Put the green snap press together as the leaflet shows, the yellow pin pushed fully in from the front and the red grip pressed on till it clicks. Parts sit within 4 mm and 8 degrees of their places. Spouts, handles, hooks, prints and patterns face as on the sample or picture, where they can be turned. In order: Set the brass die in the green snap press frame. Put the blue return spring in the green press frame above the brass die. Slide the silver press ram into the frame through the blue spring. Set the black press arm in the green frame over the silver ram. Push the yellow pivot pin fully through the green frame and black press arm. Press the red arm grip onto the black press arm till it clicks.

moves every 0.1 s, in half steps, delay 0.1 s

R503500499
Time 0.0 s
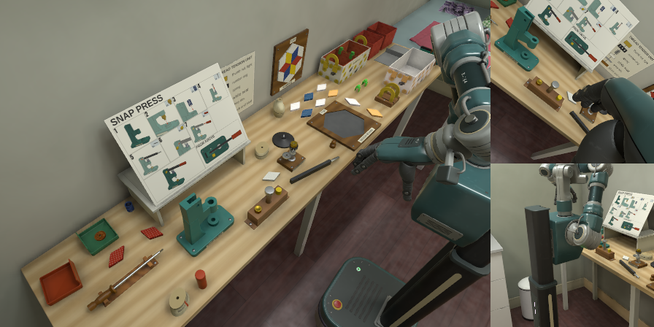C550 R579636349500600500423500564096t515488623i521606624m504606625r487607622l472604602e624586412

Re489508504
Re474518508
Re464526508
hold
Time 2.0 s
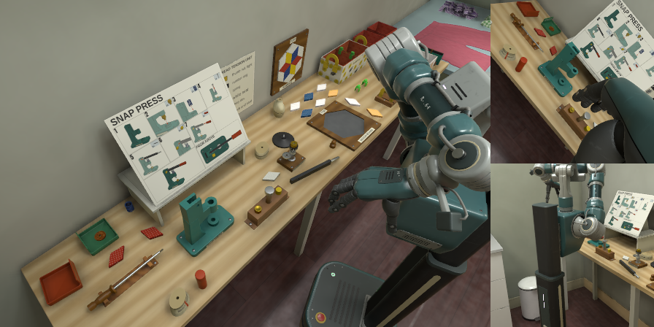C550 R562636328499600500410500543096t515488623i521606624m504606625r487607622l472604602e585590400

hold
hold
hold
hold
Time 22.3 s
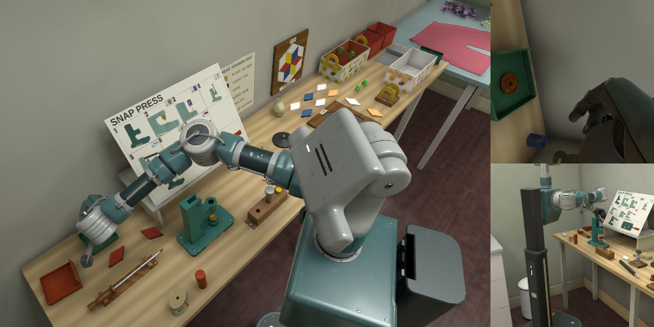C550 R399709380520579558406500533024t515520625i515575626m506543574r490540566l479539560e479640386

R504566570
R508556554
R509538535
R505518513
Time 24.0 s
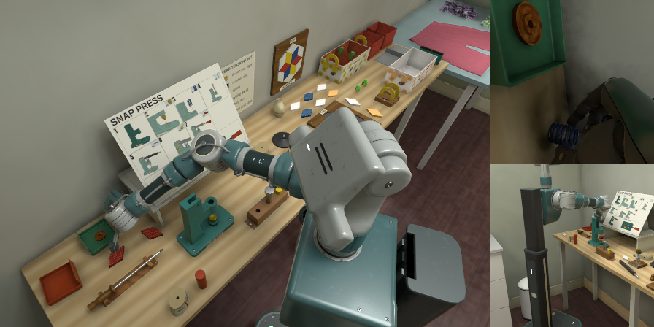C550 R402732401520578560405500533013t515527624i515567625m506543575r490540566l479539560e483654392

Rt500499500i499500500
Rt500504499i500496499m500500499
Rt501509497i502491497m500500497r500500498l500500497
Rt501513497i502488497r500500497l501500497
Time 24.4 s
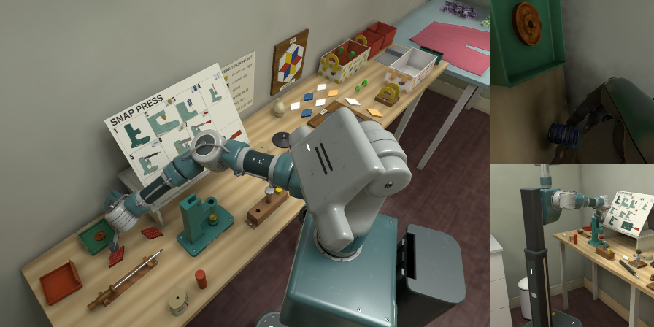C550 R402732401520578560405500533011t515528624i515565625m506543574r490540566l479539559e483654392

Rm500500497r500500497
Ri501489497m500500497r500500497l501501497
R502494496m500500497r500500497
R498482490m500500497r500500497l500500498e497486497
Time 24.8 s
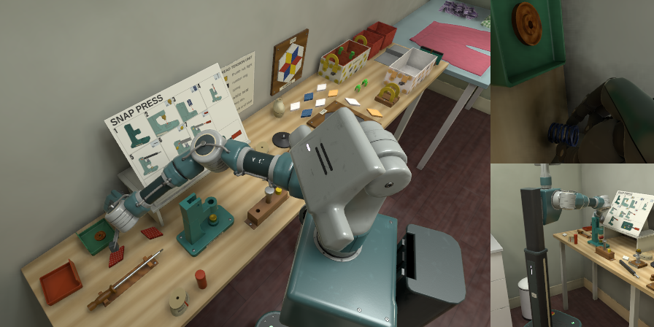C550 R402732401520578560405499533010t515530624i515565625m506544570r490540562l479540555e483654392

R495464482m500500497r500500497l500500498e492476494
R494444469500498500500
R497428459498496499500m500500497r500501498l500501498
R503418455497490501500
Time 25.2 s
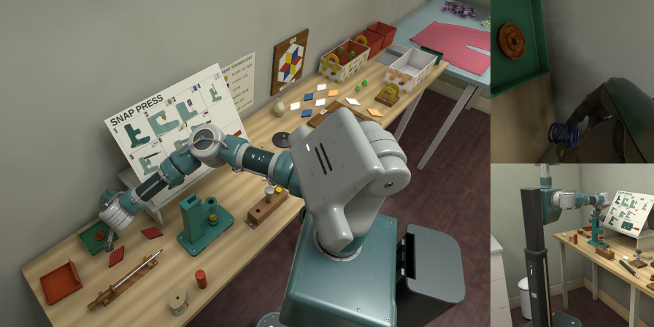C550 R400721395519578560405500531010t515530624i515564625m507544566r491540558l479540553e482647392

R509412451496486500500m500500497r499501499e509442519
R517410448496482500500
R522412446493478501500m500501498r500501499l500501499
R526414448491472500500
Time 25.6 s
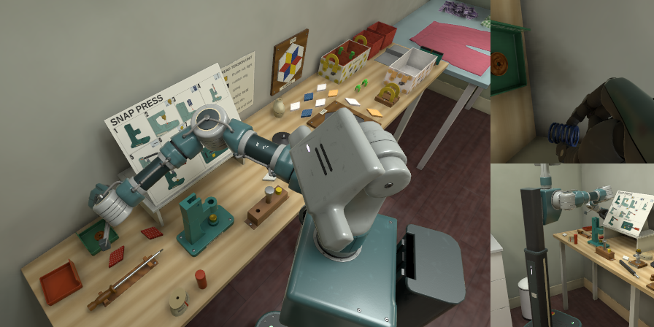C550 R403704386511580559402499520010t515530624i515564625m507544563r490541557l479541552e485637396

R526414452491470500500e535450535
R528422458491468500500r499501499e537454534
R529428460490466498500e540458533
R530436467490466498500e543466535
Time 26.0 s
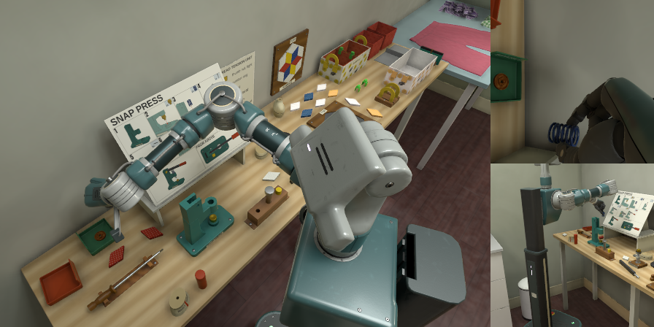C550 R408687376497584555400499496010t515530624i515564625m507545562r490542556l478542551e492626404

R528440471490466498500
R529444474490466498500
R527446475490468498500
R522458481492476499500
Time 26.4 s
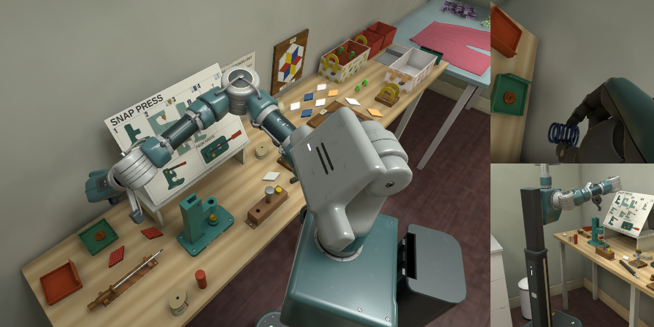C550 R414674370485587547404499470010t515530624i515564625m507545562r490542556l478542551e502619411

R516472485496484500500
R507486490498492499500
hold
hold
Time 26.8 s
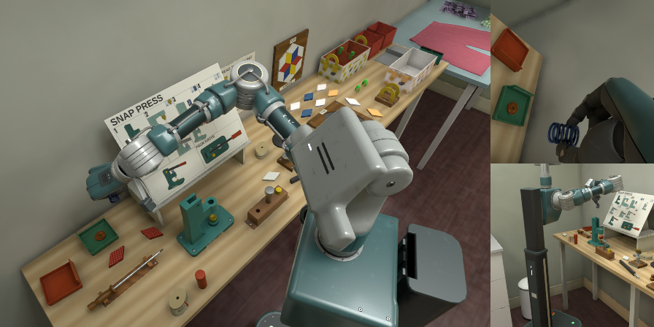C550 R417669367481589542408499461010t515530624i515564625m507545562r490542556l478542551e507618415

R501500498500500500500
B499500499
B493498494
R503498497 B481495484
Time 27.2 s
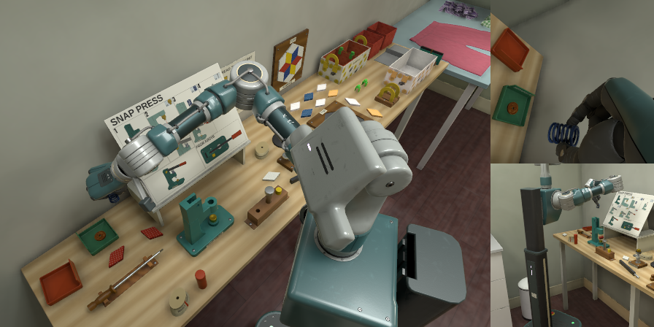C550 R417669368481589542408499461010t515530624i515564625m507545562r490542556l478542551e507618415

B466492473
B454491463
B446489456
B441488452
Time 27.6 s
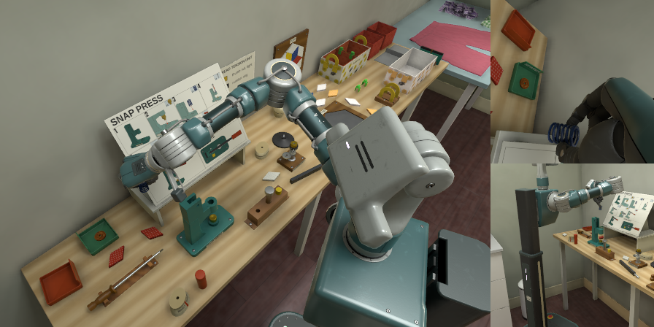C550 R440668378485589544405499469010t515530624i515564625m507545562r490542556l478542551e529617416

B440488451
B442489453
B448490457
B457492465
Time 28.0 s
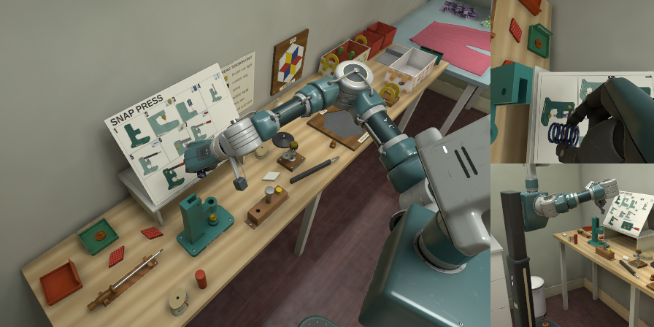C550 R478669389491589545401499483010t515530624i515564625m507545562r490542556l478542551e571618414

B468494474
B481496484
hold
hold
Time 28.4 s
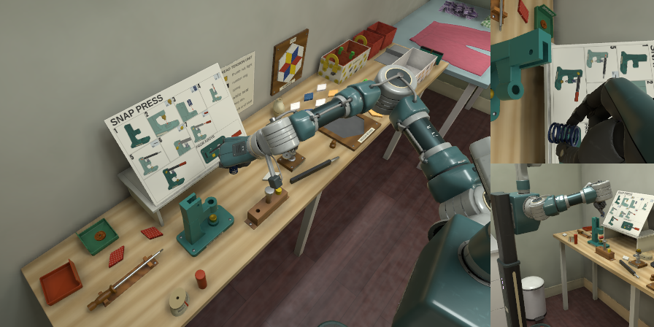C550 R497668391494589546400498490010t515530624i515564625m507545562r490542556l478542551e595618409

hold
hold
hold
hold
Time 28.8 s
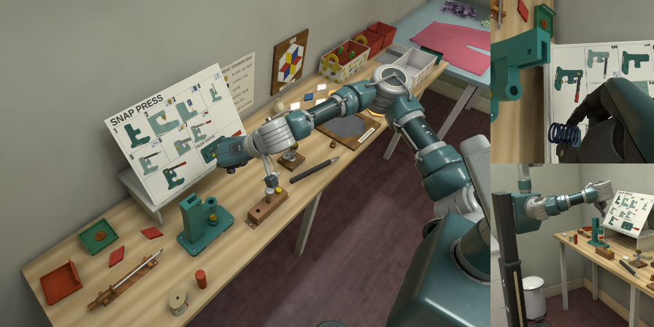C550 R495669392494589546400499490010t515530624i515564625m507545562r490542556l478542551e595618410

Rt499511497i502488497r500501500
hold
hold
hold
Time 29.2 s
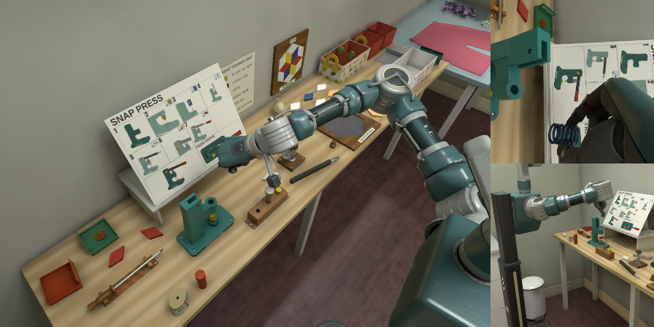C550 R495669392494589546400499490010t514530624i515564625m507545562r490542556l478542551e595618410

R498502495502492501500
R494506493502482501500t502511497
R492512494502474501500
R490514493502466501500
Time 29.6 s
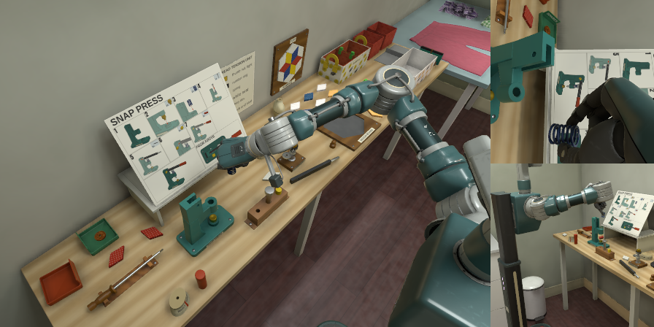C550 R494670391490588546402498481010t514530624i515564625m507545562r490543556l478542551e596619410

R488516492501462503500
R488516492503462503500
R488518492504464502500
R488518492502464501500e501512503
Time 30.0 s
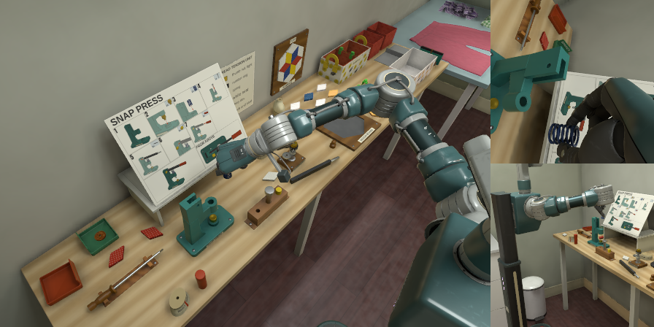C550 R491673390476587543411498455010t514530624i515564625m507545562r490543556l478542551e599622412

R488516492502462501500e501512503
R488516492502462501500e501516503
R488518492504462502500e495526502
R486518492503462503500e495528502
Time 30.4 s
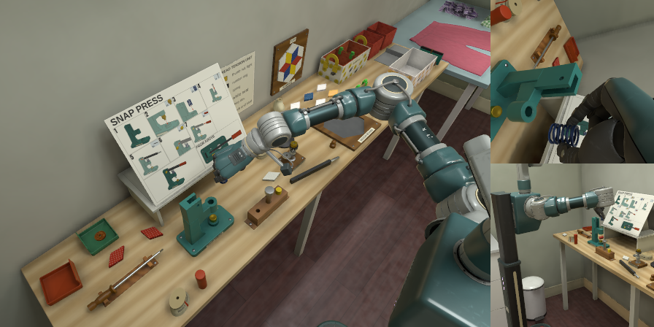C550 R488677389464586536426498433010t514530624i515564625m507545562r490543556l478542551e599625412

R486520492503462503500e488538501
R484520491504464506500e487542501
R485524489503464508500t503511497
R483528488504464511500
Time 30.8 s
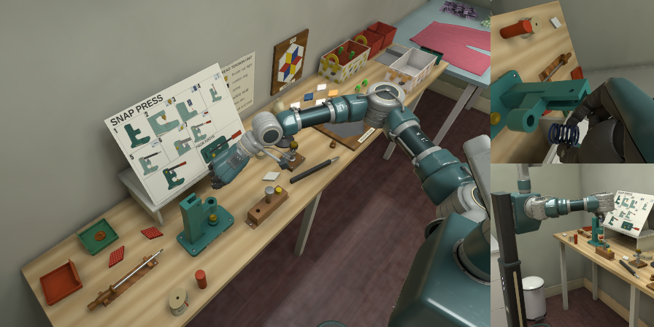C550 R483682387451583526450497413010t515530624i515564625m507545562r490543556l478542551e597635412

R480536486504464515500
R481542485504468515500
R487546490502480510500
R493542492502490505500
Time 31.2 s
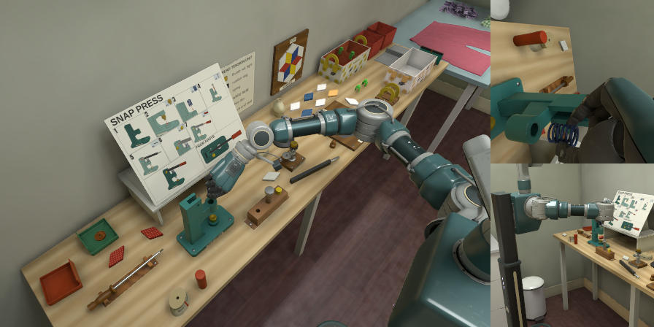C550 R479689385439578516469495405010t516529624i515564625m507545562r490543556l478542551e594645411

R498526495501496503500
hold
hold
R500504496504500500500
